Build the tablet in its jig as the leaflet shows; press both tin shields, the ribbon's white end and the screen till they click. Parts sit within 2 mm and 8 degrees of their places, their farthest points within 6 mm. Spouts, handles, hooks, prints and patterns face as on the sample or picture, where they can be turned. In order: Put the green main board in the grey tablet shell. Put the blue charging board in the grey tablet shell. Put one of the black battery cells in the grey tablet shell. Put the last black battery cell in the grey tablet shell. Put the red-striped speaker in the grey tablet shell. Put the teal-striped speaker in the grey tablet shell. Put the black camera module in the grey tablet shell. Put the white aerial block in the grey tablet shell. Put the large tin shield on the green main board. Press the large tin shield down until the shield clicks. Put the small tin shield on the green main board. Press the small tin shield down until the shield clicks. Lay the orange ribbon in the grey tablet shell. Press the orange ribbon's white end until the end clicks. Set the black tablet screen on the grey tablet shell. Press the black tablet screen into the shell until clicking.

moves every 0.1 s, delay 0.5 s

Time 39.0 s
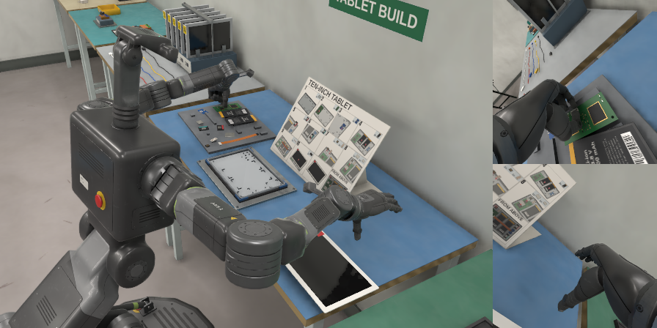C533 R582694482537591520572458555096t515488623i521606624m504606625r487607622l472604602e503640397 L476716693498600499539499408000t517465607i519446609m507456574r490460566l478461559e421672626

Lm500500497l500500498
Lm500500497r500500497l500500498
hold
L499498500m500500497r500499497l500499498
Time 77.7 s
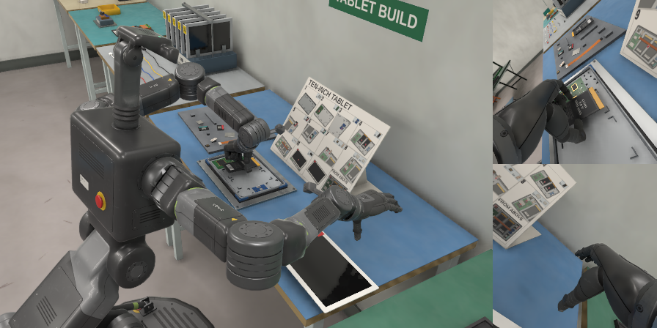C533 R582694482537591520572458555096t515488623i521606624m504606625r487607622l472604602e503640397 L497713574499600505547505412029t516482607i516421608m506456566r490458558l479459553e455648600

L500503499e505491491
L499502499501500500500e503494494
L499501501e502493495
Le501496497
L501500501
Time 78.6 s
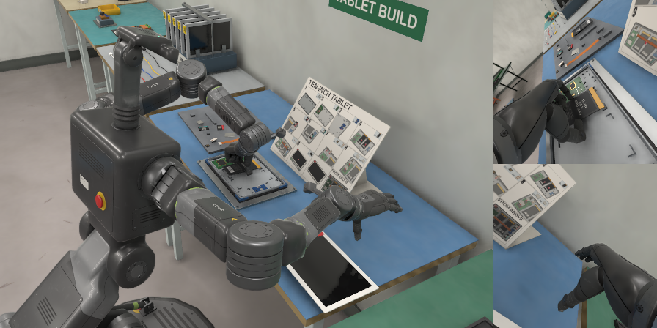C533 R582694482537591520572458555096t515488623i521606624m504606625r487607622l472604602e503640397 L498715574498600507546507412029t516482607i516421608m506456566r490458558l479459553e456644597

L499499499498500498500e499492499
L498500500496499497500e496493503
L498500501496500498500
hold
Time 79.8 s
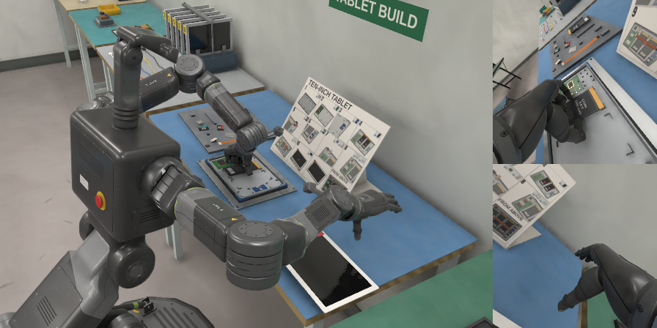C533 R582694482537591520572458555096t515488623i521606624m504606625r487607622l472604602e503640397 L498716573504600504546502411029t516482607i516421608m506456566r490458558l479459553e455641597

Li499499501m500500505r500502503l500501504
Lm500500506r500503504
Lm500500505r500502503
Lr500500502l500500502
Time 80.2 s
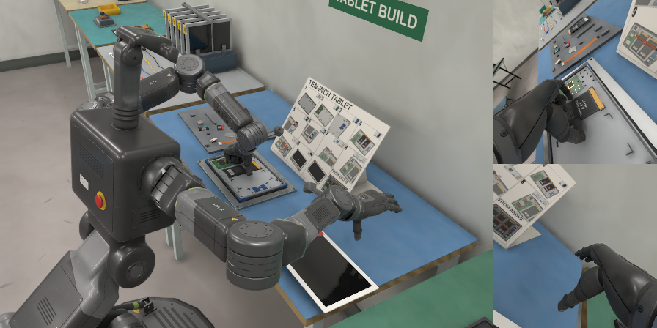C533 R582694482537591520572458555096t515488623i521606624m504606625r487607622l472604602e503640397 L498716573504600504546502411030t516483607i516420609m506456566r490458558l479459553e455641597

L499497500m500500502r500500502e501493496
L499496500i500501500e500490496
L499495500m500500501r500500502l501500501
L498496500
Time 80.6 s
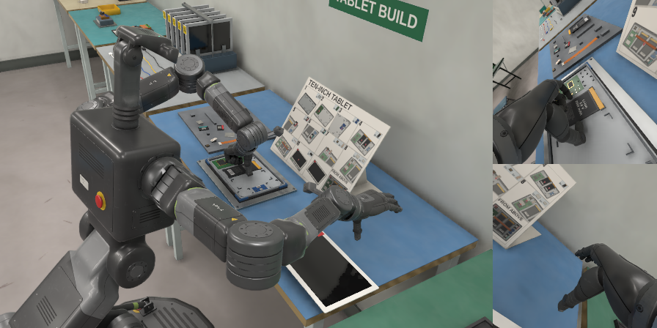C533 R582694482537591520572458555096t515488623i521606624m504606625r487607622l472604602e503640397 L498716573504600504546502411034t516486610i515419611m506456572r490461562l478460557e455641597

Lr500499501
Lr500499501l500501501
hold
hold
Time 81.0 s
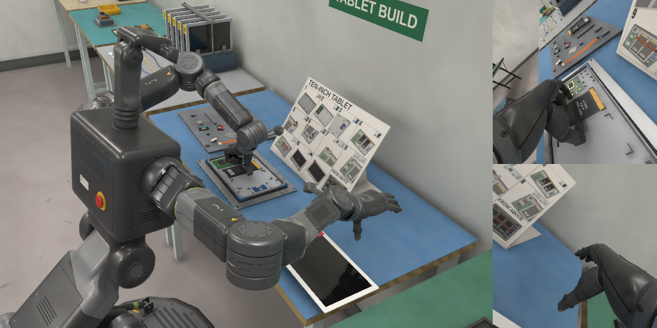C533 R582694482537591520572458555096t515488623i521606624m504606625r487607622l472604602e503640397 L498715573504600504546502411034t516487610i515420611m506456574r490461564l478460558e455638597

L499496500
L499493500
L499488500e499491497
L498485502500500499500e497484496
L498482506500500497500e493478498
L496481515500500494500e485478507
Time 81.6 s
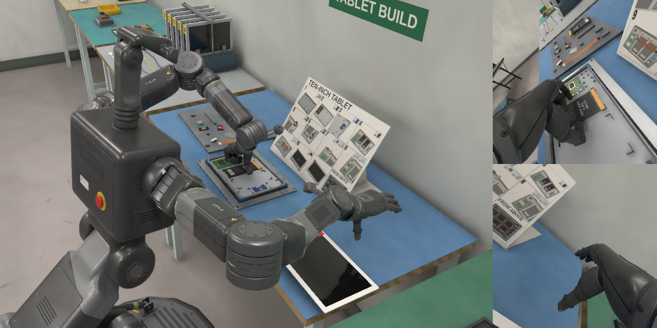C533 R582694482537591520572458555096t515488623i521606624m504606625r487607622l472604602e503640397 L498714573504600504546502411034t516487610i515420611m506456574r490460566l478461560e455638597

L494482532502501490500
L492484549504501488500
L491489557505501489500
L492493558505501492500
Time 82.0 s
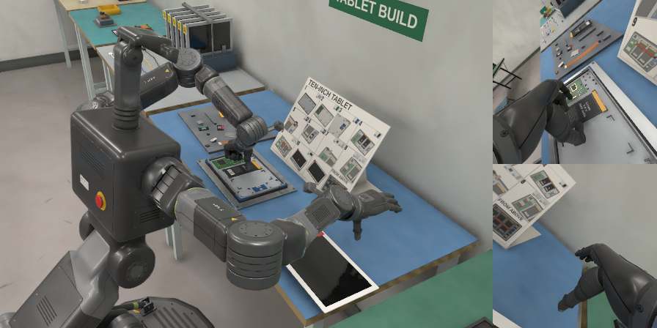C533 R582694482537591520572458555096t515488623i521606624m504606625r487607622l472604602e503640397 L498710574505600505546502411034t516487610i515420611m506456574r490460566l478461560e453632596

L492496559505502496500
L493498560505502499500
L493499560505502500500
L493500559504501501500
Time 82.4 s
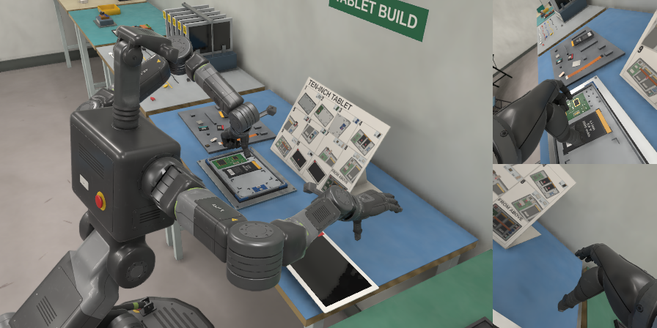C533 R582694482537591520572458555096t515488623i521606624m504606625r487607622l472604602e503640397 L497703588518598508545499411034t516487610i515420611m506456574r490460566l478461560e441626607

L493501559504502502500
L494501559503502502500
L493502560503503503500
Re500501500 L494503560501503504500e483518513
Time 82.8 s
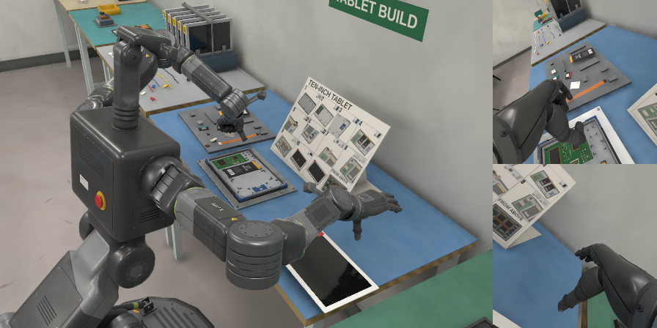C533 R582694482537591520572458555096t515488623i521606624m504606625r487607622l472604602e503640397 L494702612523596513543502410034t516487610i515420611m506456574r490460566l478461560e429627616

L494506560498504507500e488524513
L494508559496504508500e494521509
L495511558492505510500e504518504
L496512552490505511500e512518500
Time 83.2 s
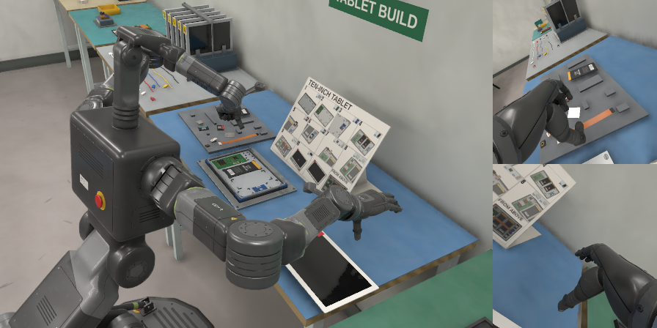C533 R582694482537591520572458555096t515488623i521606624m504606625r487607622l472604602e503640397 L492703636521596517540507409034t516487610i515420611m506456574r490460566l478461560e420630622

L497511536491505509500e515514498
L498507520493504506500e511511498
L500502507e507505498
hold
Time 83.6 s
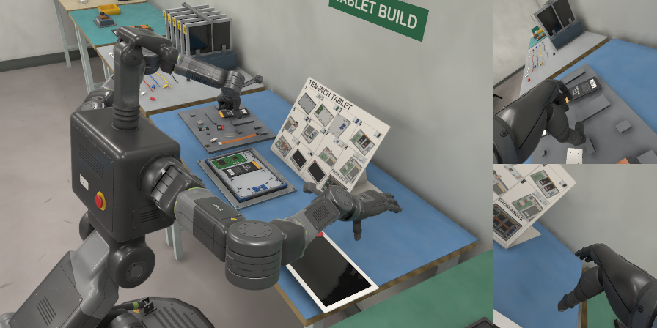C533 R582694482537591520572458555096t515488623i521606624m504606625r487607622l472604602e503640396 L490706660512599512534508406034t516487610i515420611m506456574r490460566l478461560e417639626

hold
L499500500
hold
L499501502
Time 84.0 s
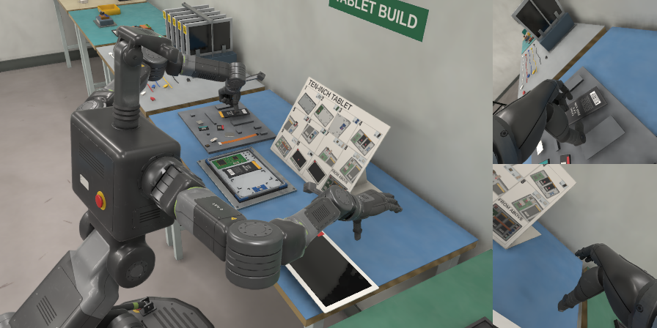C533 R582694482537591520572458555096t515488623i521606624m504606625r487607622l472604602e503640396 L488710673500600500528500404034t516487610i515420611m506456574r490460566l478461560e422643625

L500502503
L500505505
L500508506
L500509505
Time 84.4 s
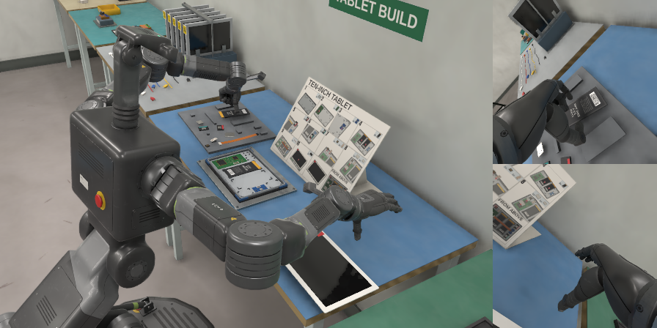C533 R582694482537591520572458555096t515488623i521606624m504606625r487607622l472604602e503640396 L489710673500600500528500404034t516487610i515420611m506456574r490460566l478461560e422643625

L499509503
L499507501
L499505500
L499502500
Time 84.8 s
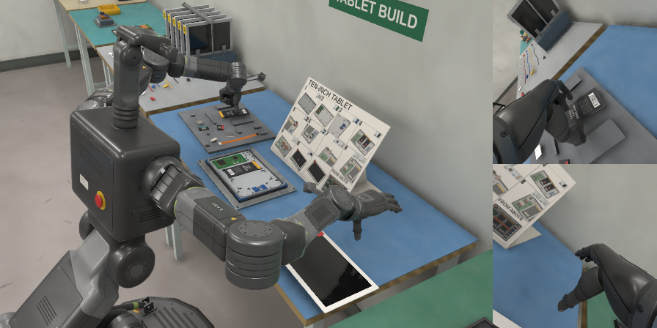C533 R582694482537591520572458555096t515488623i521606624m504606625r487607622l472604602e503640396 L489712675500600500528500404034t516487610i515420611m506456574r490460566l478461560e423645625

hold
hold
Lt500498497i501503497
Lt500496497i501505497
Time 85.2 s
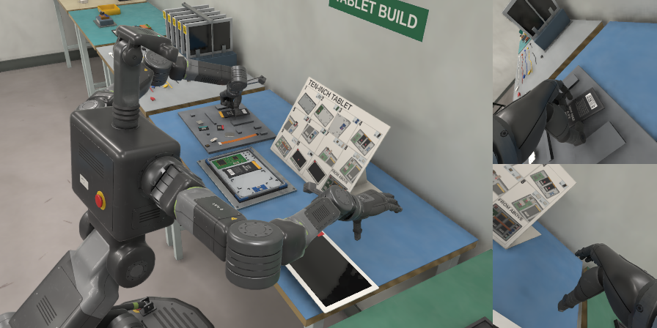C533 R582694482537591520572458555096t515488623i521606624m504606625r487607622l472604602e503640396 L489715676500600500528500404034t516487610i515420611m506456574r490460566l478461560e424647625

hold
Lt500497499i500501500
Lt500498500i500501500m500500499l501500499
Lt500497500i500503500m500500497r500500497l501500497
Li500503499
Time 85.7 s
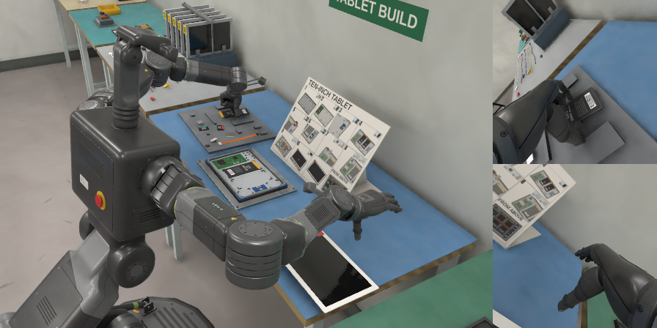C533 R582694482537591520572458555096t515488623i521606624m504606625r487607622l472604602e503640396 L489716676500600500528500404030t516484607i516423608m506456574r490460566l478461560e424647625

Lm500500497r500500497
Lm500500497r500500497l500500498
Lm500500497l500500498
Lt500496499m500500497r500500497l500499498
hold
Lm500500497r500499498l500499498
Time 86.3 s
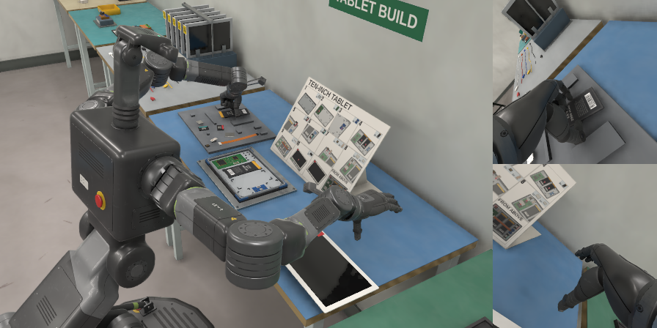C533 R582694482537591520572458555096t515488623i521606624m504606625r487607622l472604602e503640396 L489716676500600500528500404030t516484608i516423608m506456571r490460563l479461557e424647625

L499497500
L499494500
L499490500i501504499m500499499r500499499l500499499
L498487499501501500500
L499484497502503499500
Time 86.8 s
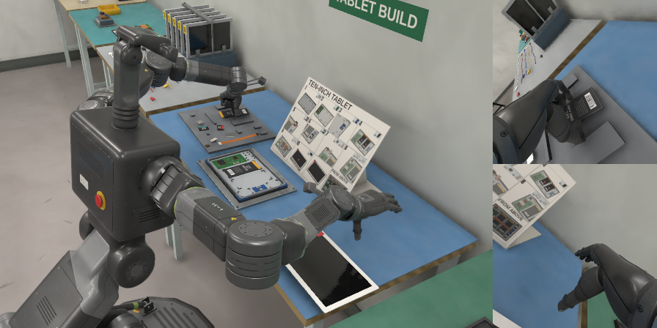C533 R582694482537591520572458555096t515488623i521606624m504606625r487607622l472604602e503640396 L489716676500600500528500404030t516484607i516422608m506456567r490460560l479460554e424647625

L499484494504507497500
L499487489507513495500e477484506
L499490486509516494500
L500492482509517494500
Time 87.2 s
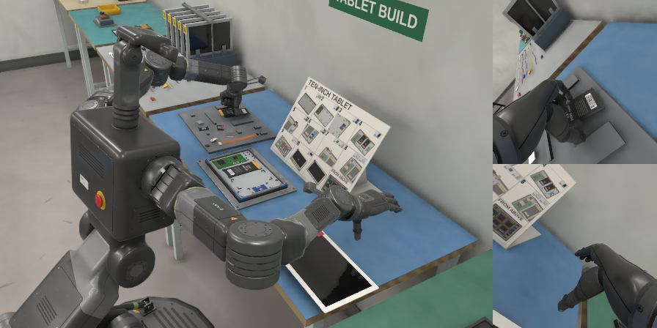C533 R582694482537591520572458555096t515488623i521606624m504606625r487607622l472604602e503640396 L489714676500600500528500404030t516484607i516422608m506456565r490459558l478459553e423646625

L500493481509517495500e472502508
L501493479510518495500
L501492479510518496500
L501492477510518496500
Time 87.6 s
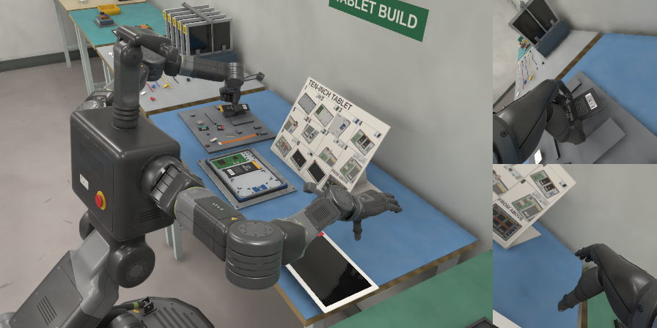C533 R582694482537591520572458555096t515488623i521606624m504606625r487607622l472604602e503640396 L490708673505600507516506401030t516484607i516422608m506455565r490459558l478459553e415640627

L500493476509518497500
L501494474509518497500
L502494473509518498500
L502495471509518498500
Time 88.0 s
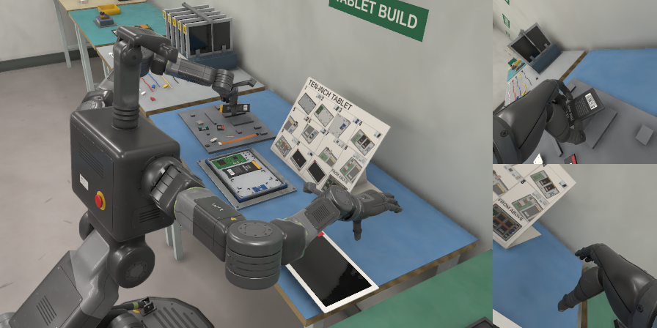C533 R582694482537591520572458555096t515488623i521606624m504606625r487607622l472604602e503640396 L491706666515597518492519402030t516484607i516422608m506455565r490459558l478459553e404640630

L502496470509519499500e484509503
L502496469508519500500
L502497468508519501500
L503497467507519501500
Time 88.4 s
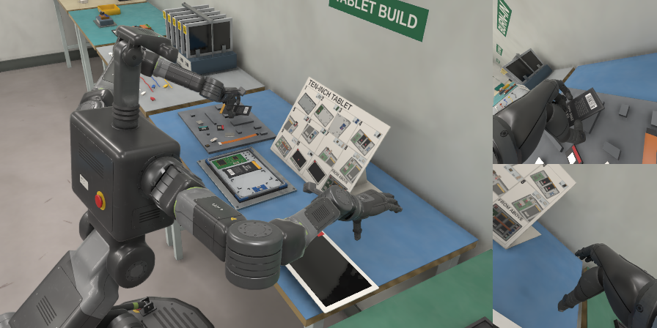C533 R582694482537591520572458555096t515488623i521606624m504606625r487607622l472604602e503640396 L492703656524593526470533411030t516484607i516422608m506455565r490459558l478459553e397640631

L503499466506519502500
L503500466505519503500e498496499
L503500465505520504500
L504499464505520504500
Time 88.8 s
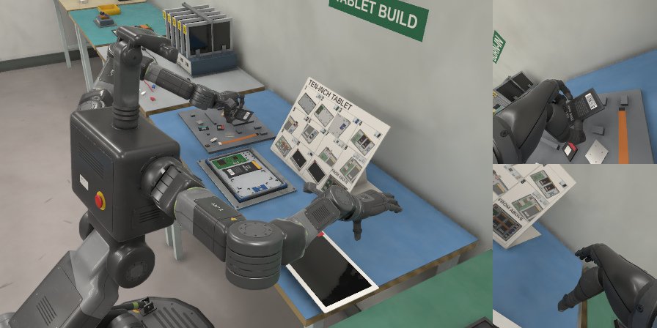C533 R582694482537591520572458555096t515488623i521606624m504606625r487607622l472604602e503641397 L493701644532590530448543426030t516484607i516422608m506455565r490459558l478459553e392643631

L503500464505520503500
L504500464505520503500e503494499
L503501464505520503500e504496499
L504500464506520503500e505501500
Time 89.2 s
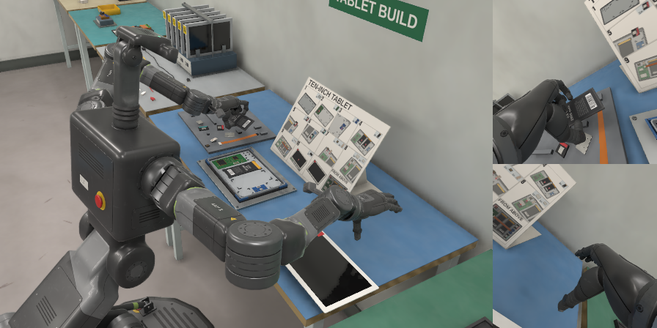C533 R582694482537591520572458555096t515488623i521606624m504606625r487607622l472604602e503641397 L495701630537588528430547446030t516484607i516422608m506455565r490459558l478459553e391642631

L504500464505519503500e505502501
L504499465505520503500
L503500466505520503500
L504501466504520504500
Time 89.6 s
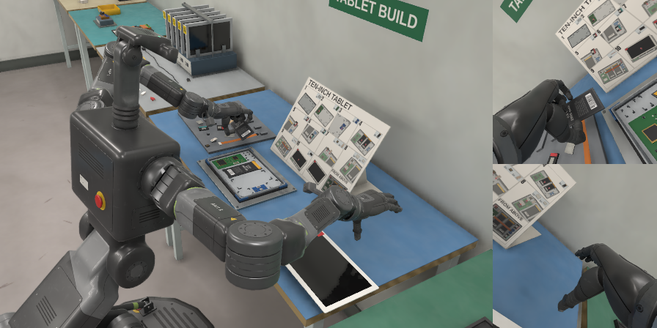C533 R582694482537591520572458555096t515488623i521606624m504606625r487607622l472604602e503640396 L497702615540588524416546472030t516484607i516422608m506455565r490459558l478459553e392640631

L504502467504519505500t501497499r500499500
L504502468504519506500e520478492
L504503470503519507500e524473488
L504504472503518508500e526469485
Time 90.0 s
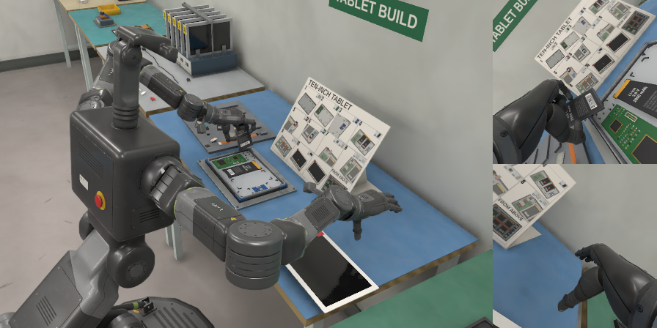C533 R582694482537591520572458555096t515488623i521606624m504606625r487607622l472604602e503641396 L499702601542589520410543500030t516484607i516422608m506455565r490459558l478459553e395640631

L504504473503518509500e529468481
L503505474502518510500
L504504476502518510500
L503505477502517511500
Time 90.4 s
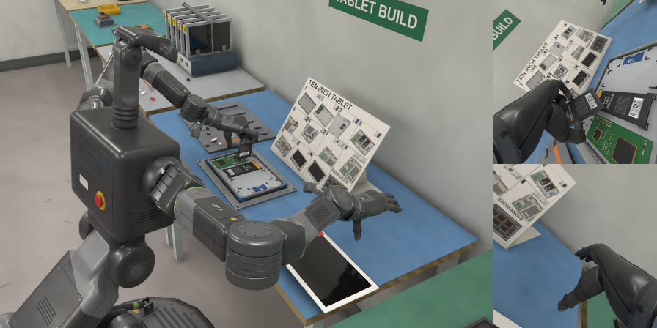C533 R582694482537591520572458555096t515488623i521606624m504606625r487607622l472604602e503641397 L501703587540591514410535527030t517484607i516422608m506455565r490458558l478459553e403632627

L503505479502517511500
L503506480502517512500
L503506482501517512500e536480457
L503506483501517512500e531492466
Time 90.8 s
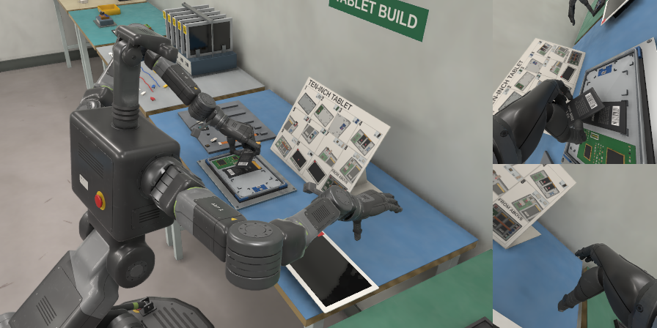C533 R582694482537591520572458555096t515488623i521606624m504606625r487607622l472604602e503641396 L503706576531595508416523550030t517484607i516422608m506455565r490458558l478459553e416619618

L502506484501516512500e528501474
L502507486500516512500e527506479
L502505489500513510500e521508487
hold
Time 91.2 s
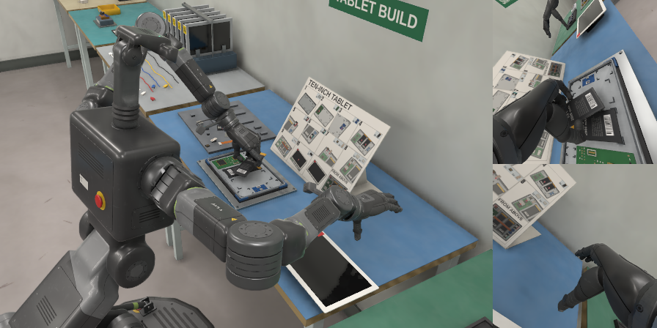C533 R582694482537591520572458555096t515488623i521606624m504606625r487607622l472604602e503641396 L504709567517598505428508569030t517484607i516422608m506455565r490458558l478459553e431607601

hold
hold
L498501499499502501500
L499503498498504503500
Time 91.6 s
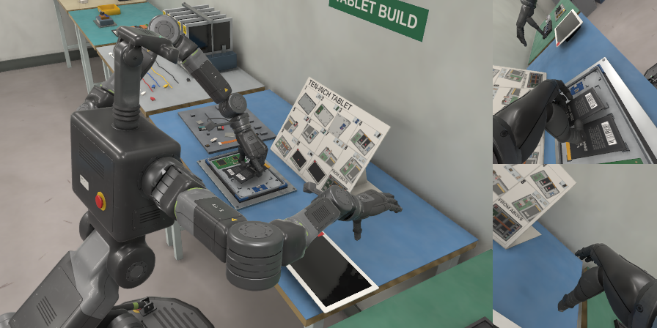C533 R582694482537591520572458555096t515488623i521606624m504606625r487607622l472604602e503641396 L505712561501600504445497584030t517484607i516422608m506455565r490458558l478459553e441609593

L500505498498504503500e507512504
L500505500498503502500e504512507
L499504500499502501500e502509507
L498501500e501505504
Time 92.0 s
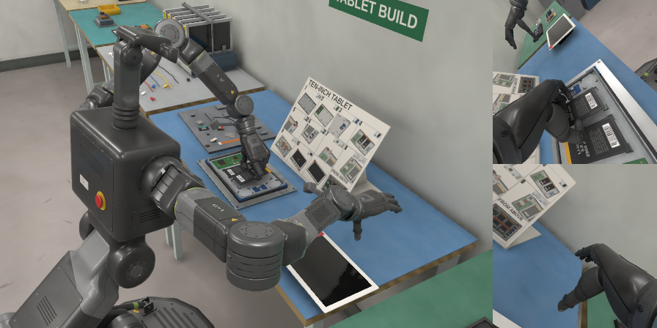C533 R582694482537591520572458555096t515488623i521606624m504606625r487607622l472604602e503641396 L505712560498600504449495586030t517484607i516422608m506455565r490458558l478459553e441610593

L497500499e500503503
Le499503504
L498500499499500502500
L499500500498500503500e502506503
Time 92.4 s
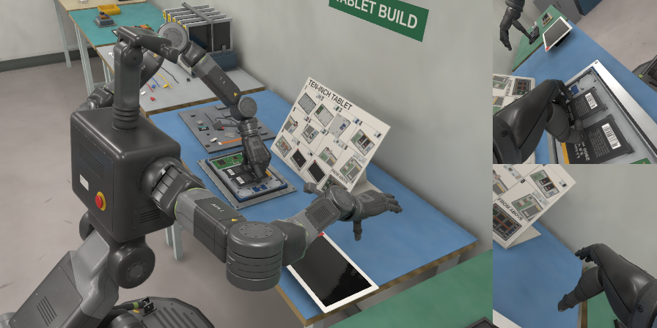C533 R582694482537591520572458555096t515488623i521606624m504606625r487607622l472604602e503641397 L505715559494600502453496588030t517484607i516422608m506455565r490458558l478459553e443614595

L500500499e502507504
L500499499e500505505
L500498500498500499500e497506509
L499500501496500498500e495512515
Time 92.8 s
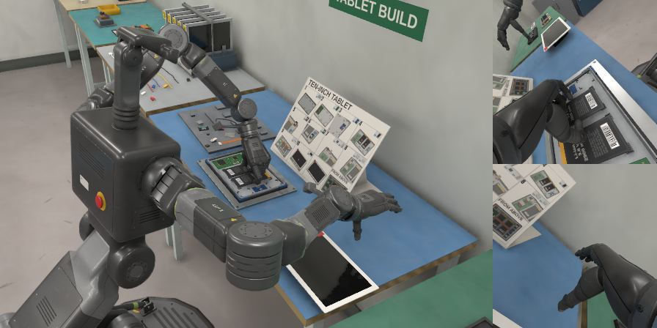C533 R582694482537591520572458555096t515488623i521606624m504606625r487607622l472604602e503641396 L505715559494600502454496589030t517484607i516422608m506455565r490458558l478459553e443615596

L499500501496500498500
hold
hold
hold
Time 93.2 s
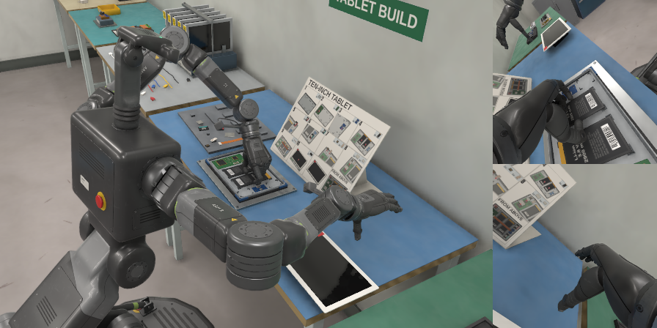C533 R582694482537591520572458555096t515488623i521606624m504606625r487607622l472604602e503640396 L505715559492600500454496589030t517484607i516422608m506455565r490458558l478459553e443618599

hold
hold
Lt500498499i500502499
Lt499500500i500501500
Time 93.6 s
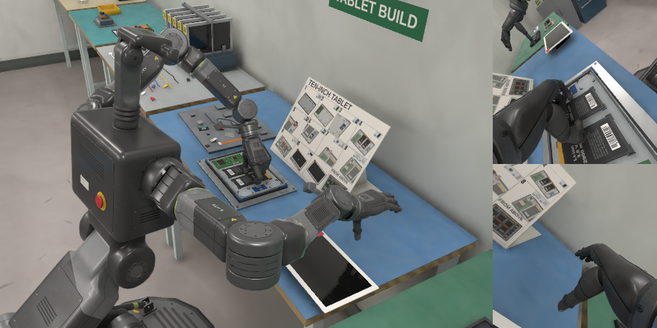C533 R582694482537591520572458555096t515488623i521606624m504606625r487607622l472604602e503641397 L505716559493600496454501589030t517484607i516422608m506455565r490458558l478459553e442620602

Lt500501500i500499500
Lt500502500i500498501
Lt499504503i499497503m500501504r500500502l500501502
Lm500500506l500501504
